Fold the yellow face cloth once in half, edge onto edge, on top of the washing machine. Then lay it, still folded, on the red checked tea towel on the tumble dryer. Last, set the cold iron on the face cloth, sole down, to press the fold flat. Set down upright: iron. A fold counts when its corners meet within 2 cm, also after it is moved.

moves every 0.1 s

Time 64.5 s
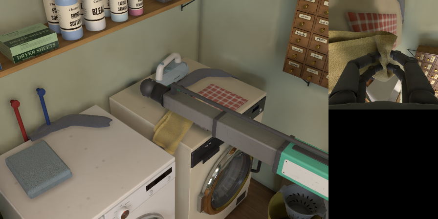C537 R519735580563560550547420536005t518491644i518511646m482514647r482492643e496698532

R545500529500494500500
R544501530499493500500
R543501532499493500500
R541502533499494501500
R537504533498496502500t501512495i500475487m500473486r500519491
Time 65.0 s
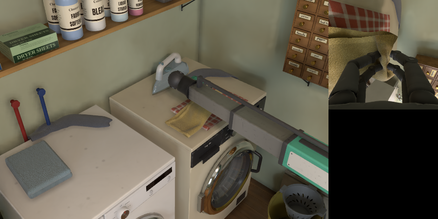C537 R542736598556562556544421543005t518491644i518511646m482514647r482492643e521698543

R533507533497498503500t500516493i500471483m500469482r500523488
R528512534495500505500t500519490i500467479m500465478r500527484
R525516534492500508500t500522488i500463475m500461474r500531480
R523519533490500510500t500525485i500459470m500457470r500535476
R522520532489500511500t500527483i500456466m500455466r500538472
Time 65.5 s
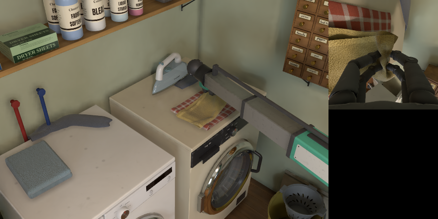C537 R556744617546576546554435554004t518491644i518511646m482512646r482492643e539698564

R519519527490499510500t500527482m500455466
R517517521491499510500r500539472
R515516517490500510500
R512514514489500510500
R506509508493500507500r500540471
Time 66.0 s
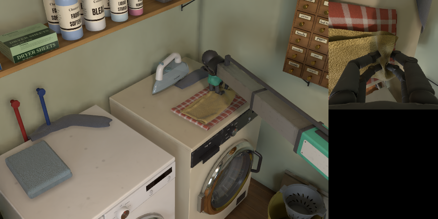C537 R564754627531590531563457564003t518491644i518510645m482511646r482491644e555698584

Rt500528482i500457467
R500500500
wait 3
R500500500i500457468m500457467r500540471
Rt500521488i500466478m500465478r500531481
Rt500506498i500487494m500486494r500511496
Rt500495502i500503500m500502500r500495502
Rt500494502i500506501m500505500r500493502
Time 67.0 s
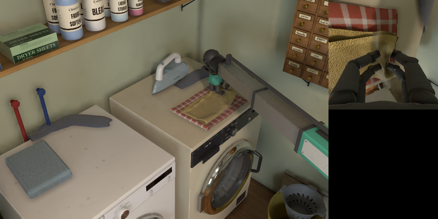C537 R564754627530591530564458564009t518487646i518513646m482514647r482488645e556698586

Rt500494502i500506501m500504500r500493502
Rt500493501i500507501m500505500r500492501
R504500503m500506500r500493501
R507500507i500503500m500503500r500496500
R508500508t500495500i500505500m500505500r500495500
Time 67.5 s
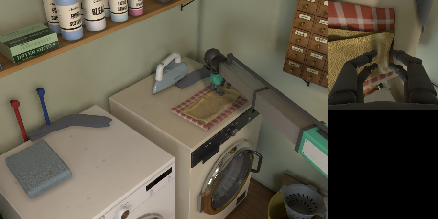C537 R566754629530591530564458564025t518479647i518520647m482521647r482478647e558698587

R507500507t500497500i500504500m500503500r500498500
R507500506t500493500i500508500m500508500r500493500
R506499505501500501500t500497500i500503500m500503500r500498500
R503497502506498503500t500494500i500506500m500506500r500494500
R501495498511497506500t500497500i500503500m500503500r500497500
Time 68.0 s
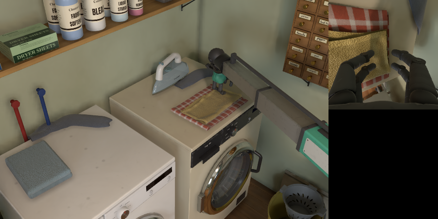C537 R568753631526590536564456563040t518471647i518528647m482528647r482472647e562698588

R500494496513497509500t500496500i500504500m500504500r500496500
R500493496513496511500
R499493496512495513500i500502500m500502500r500498500
R498492495511495514500t500498500i500503500m500502500r500498500
R496493492508496515500
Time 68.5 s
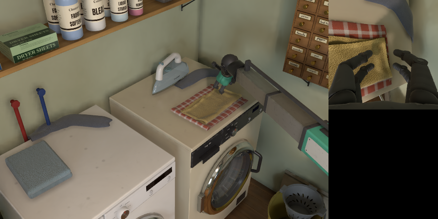C537 R567749629502583556570459559048t518468647i518532647m482532647r482469647e574698573

R493494489505495516500m500502500r500498500
R489495486502495516500
R487496484499495516500t500499500
R487497484496494516500
R487498485494494516500i500501500m500501500r500499500
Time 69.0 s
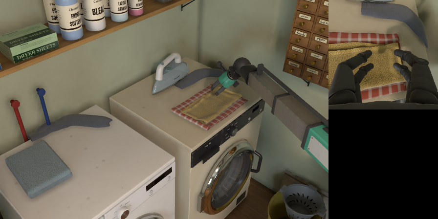C537 R560747621471580553573482566050t518467647i518533647m482533647r482467647e585698565

R485499484492494515500
R486500484491494513500
R492500491494497508500
R497500498498499503500
hold
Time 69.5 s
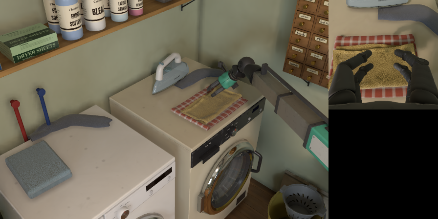C537 R555746616456579543570500571051t518467647i518533647m482534647r482467647e590698565

hold
R484500491501509500500
R468499483502517501500t500501500i500499500m500499500r500501500
R461498479502519501500
R462498479502520500500
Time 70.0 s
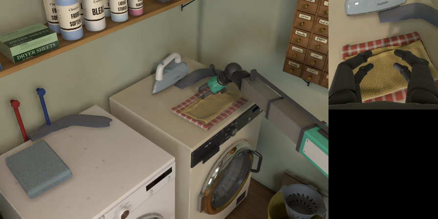C537 R542746609467577554585500553050t518467647i518533647m482533647r482467647e576698555

R461497479502520500500
R461496479502520500500t500501500i500499500m500499500r500501500
R462497480502520500500
R461497480502520501500t500502499i500498499r500502499
R462498480502519502500m500499500
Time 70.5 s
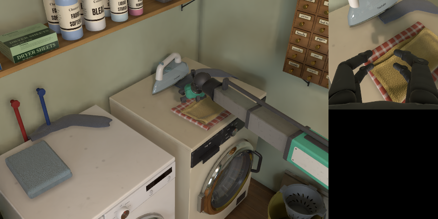C537 R521744597489575565598499517046t518469647i518531647m482532647r482469647e545698539

R465498481502518502500r500501500
R479499489501511501500m500499500
R493500497t500499500
hold
hold
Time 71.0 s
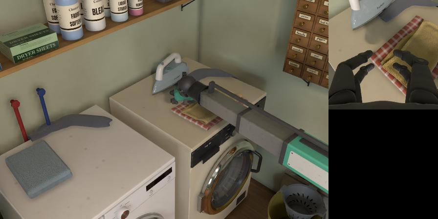C537 R514743593497574567600500504046t518469646i518531646m482531647r482469647e531698533

R500501500
R500505500e500505500
R500511500e500511500
R500513500e500513500
R500509500e500509500
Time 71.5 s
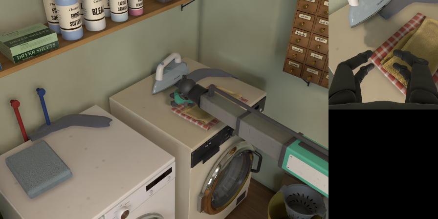C537 R514747593497574567600500504046t518469646i518531646m482531647r482469647e532702533

hold
hold
hold
R501496514503487496500
R501492527506474491500r500499500
R502491532508470489500
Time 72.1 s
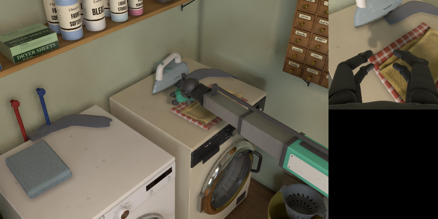C537 R514746599489572569597493523046t518469646i518531646m482531647r482469647e536702537

R502491532509470489500
R502490532510470489500
R502490532511470489500i500501501
R502490532513470488500
R502489533514471488500m500501500
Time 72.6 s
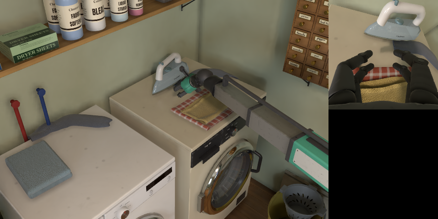C537 R514741617463563569566465567047t518469646i518532647m482531647r482468647e549702554

R501489533515472488500
R502489533516473488500t500499501i500501500
R502489533517473488500
R501489533518474489500
R501489533519475489500
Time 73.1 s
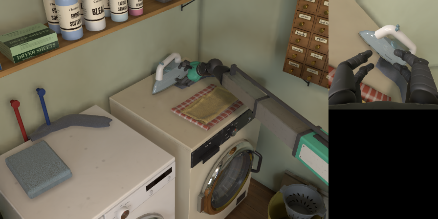C537 R514735635442553562517433573049t518468647i518532647m482532647r482468647e560702575

R501488533521476488500r500499500
R501488533523476489500
R501488533523477489500
R501488533524479489500
R501489531524481490500
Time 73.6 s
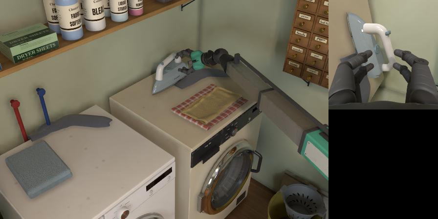C537 R514728654427542553475410537049t518468647i518532647m482532647r482468647e568702598

R500493519515488494500
R500497506
hold
hold
R489504507499501498500
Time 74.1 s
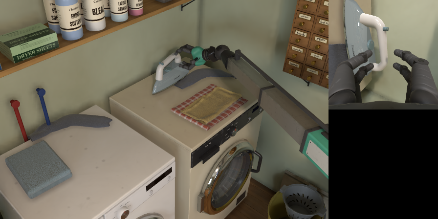C537 R514726658423539551468408522049t518468647i518533647m482532647r482468647e570702604

R478508514498501497500
R474510517497501496500
R476510516497501496500t500501500i500499500m500499500r500501500
R478510514497501495500
R482510513497500495500t500502499i500498499
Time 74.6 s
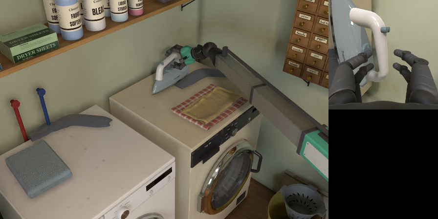C537 R501731666427547550461412527048t518468647i518532647m482532647r482468647e555702613

R485509511497500496500m500499500r500502500
R486509509497500496500t500505500i500495500m500495500r500505500
R490508507497500496500t500505499i500493499m500493498r500507498
R494506504498500497500t500514496i500480494m500479494r500520494
R497504502499500498500t500505500i500495500m500495500r500505500
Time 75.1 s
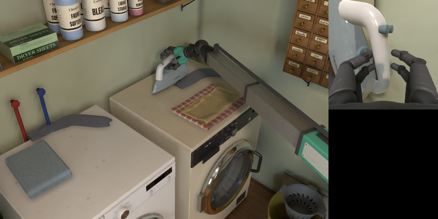C537 R495736671431555547455416531030t518476645i518522645m482523645r482477645e547702619

R498503501499500498500i500498502m500498502r500501502
R498503502t500500502i500501503m500501503r500499503
R497502502499500499500t500503501i500497501m500497501r500503501
R498502502499500499500t500504500i500495500m500495500r500505500
R498502502t500504500i500495500m500495500r500505500
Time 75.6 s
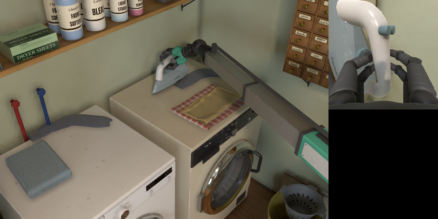C537 R494738672432557546453418533020t518481646i518517647m482517647r482482647e545702620

Rt500502499i500497499m500497499r500503499
Rt500511496i500485494m500485494r500515494
Rt500502500i500497500m500497500r500503500
Rt500502502i500498502m500498502r500502502
Rt500495502i500501503m500501503r500499503
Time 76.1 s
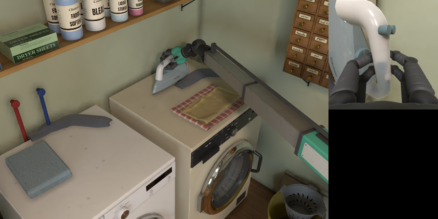C537 R493738672433558546453418533007t518487646i518510646m482510646r482490646e545702621

Ri500497501m500497501r500503501
Ri500495500m500495500r500505500
Ri500495500m500495500r500505500
Rt500508497i500490495m500490495r500510495
Rt500521491i500475484m500474484r500526484
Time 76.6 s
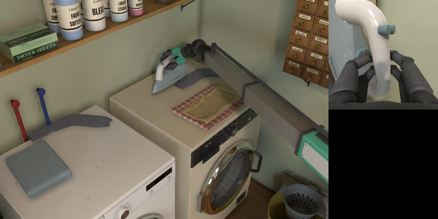C537 R493738672433557546453418533002t518485646i518504646m482506647r482493647e545702621

Rt500503501i500500501m500498500r500503500
Rt500498501i500502501m500497499r500502499
Ri500501500m500496498r500503498
Rt500506497i500491495m500487493r500512493
Rt500520490i500474483m500470481r500530481
Rt500530481i500462469m500458465r500542466
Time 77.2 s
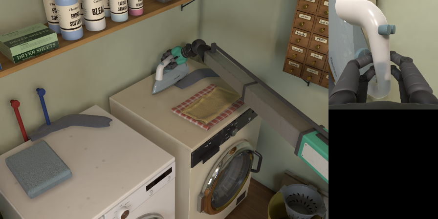C537 R493738672433557546453418533000t518489645i518499643m482504646r482495645e545702621

Rt500525485i500469476m500464472r500537473
Rt500518490i500478484m500472481r500528481
Rt500527482i500467472m500461467r500539468
Rt500529481i500465469m500459465r500542465
R500495500i500465469m500458464e500495500
R501486500e500486500
R501478499t501530481r500542465e500480500
R501476498t501531480i500466470e500478500
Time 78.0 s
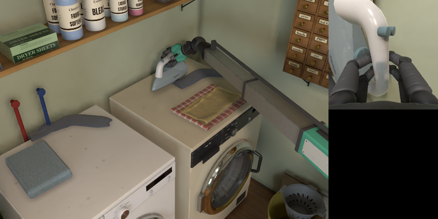C537 R493733672432557547453418532000t518488645i518496642m482504645r482495645e545697621

R502479498e501482499
R502488499499500499500r500543465
R502495498t500532480
Rm500457464
hold
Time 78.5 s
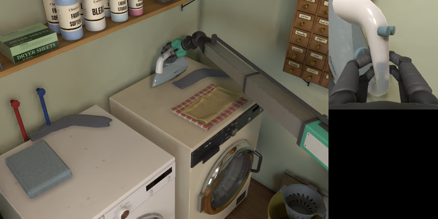C537 R493727672433557547452418532000t519488645i518496642m482504645r482495645e545692620

hold
hold
hold
R510499490498500500500
R519500481
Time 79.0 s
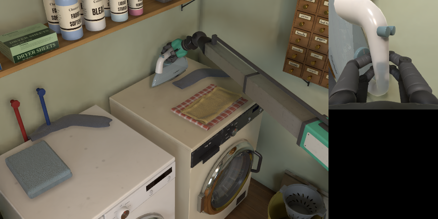C537 R494727671432557546453418532000t518488645i518496642m482504645r482495645e546692619

R528499471499501499500
R533499464499502499500
R537499461498503499500e531503459
R538500461498503499500e532504458
R537501461499503500500e532504458
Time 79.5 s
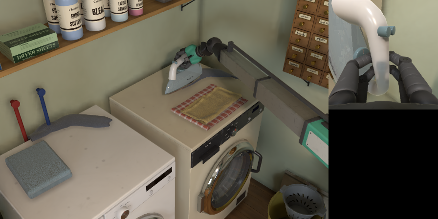C537 R512727653435558549454418535000t518488645i518496642m482504645r482495645e562691600

R537500461499503500500e532504458
R538500461499503499500e532503458
R538500461499503499500e531503458
R538500460498503499500e531503458
R537500461498503499500e531503459
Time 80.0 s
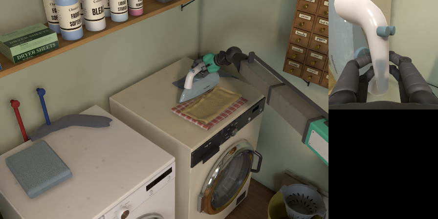C537 R533727632438558553456418537000t518488645i518496642m482504645r482495645e580691576

R535500464e529504462
R531501467499502500500e526505466
R526501473e522505472
R520500479e517504480
R511500488e509503490
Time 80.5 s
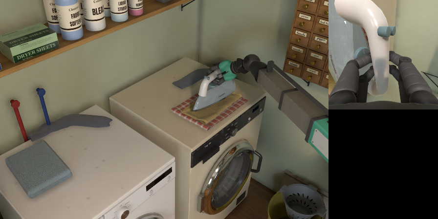C537 R548727617439557555457418538000t518488645i518496642m482504645r482495645e594692559

Re502503498
hold
hold
R501501499e502505500
R501506499e502509500
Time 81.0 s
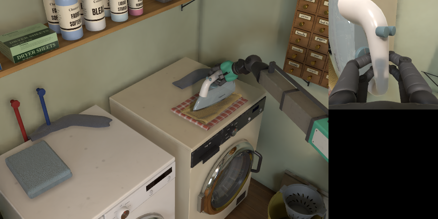C537 R549727616439558555457418538000t518488645i518496642m482504645r482495645e595692558

R501513498e501514500
R501519498e500518500
R501520499e500520500
R501516499e502520500
Re500511500
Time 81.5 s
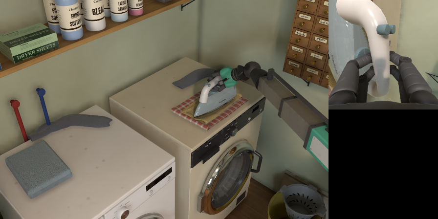C537 R549736616439557555457418539000t518488645i518496642m482504645r482495645e595700558

Re500505501
R499503501500500500500e499503501
hold
hold
R501500499t500531481i500466471m500458465r500543466
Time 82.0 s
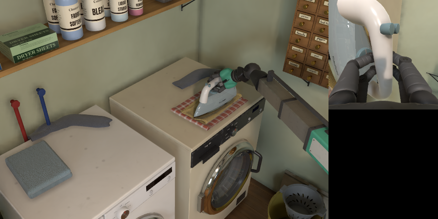C537 R549737616439557555458418539000t518488645i518497642m482504645r482495645e594701558

Rt500524487i500476482m500467477r500533477
R501499499t500508497i500500498m500491494r500509494
R501499499501499500500t500498501i500516504m500509501r500492501
R502498498t500489501i500526504m500518501r500483501
R502498498501500501500t500494502i500516504m500511502r500489502
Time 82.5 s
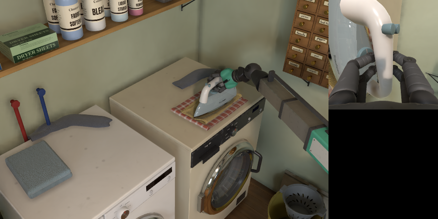C537 R550736615438557555457418538008t518486646i518510645m482511646r482489646e595701558

R502497498t500489501i500515502m500514501r500486501
R502497498501500501500t500496500i500505500m500506500r500494500
R503496497502500502500t500489500i500511500m500512500r500488500
R506494495502500503500t500497500i500504500m500504500r500496500
R511491491503500504500t500493500i500508500m500508500r500493500
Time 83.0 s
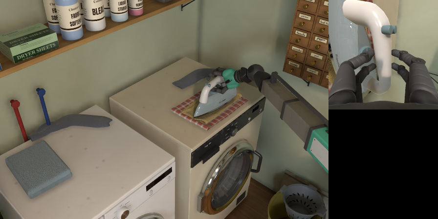C537 R552734613437553556460415535038t518473647i518527647m482527647r482473647e598701555

R515488487505500505500t500497500i500504500m500504500r500497500
R520487482505500505500t500495500i500505500m500505500r500495500
R524488477504500505500t500497500i500503500m500503500
R530489473504500504500t500497500i500504500m500503500r500496500
R534490469504500504500t500497500i500504500m500504500r500496500
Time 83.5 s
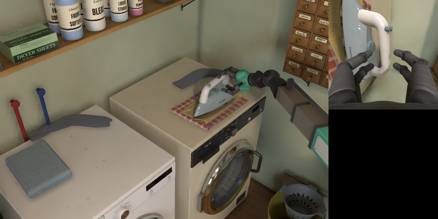C537 R564728603432543560468410528049t518467647i518532647m482532647r482468647e611701541

R535492468503500504500t500497500
R532493470502500503500
R520496482
hold
R500500501
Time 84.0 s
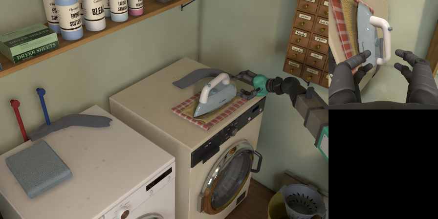C537 R577724591431537562472407525054t518465647i518535647m482535647r482465647e624701528

R500500500500500500500
R500500500
hold
hold
hold
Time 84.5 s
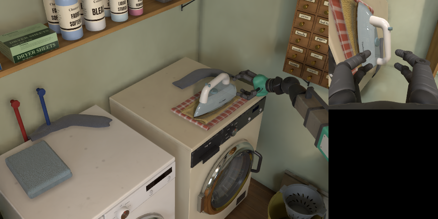C537 R577724591431538561472407525055t518465647i518535647m482535647r482465647e624701529

hold
hold
hold
hold
hold
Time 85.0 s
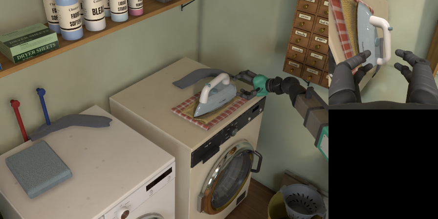C537 R577724591431538561472407525055t518465647i518535647m482535647r482465647e624701528

done
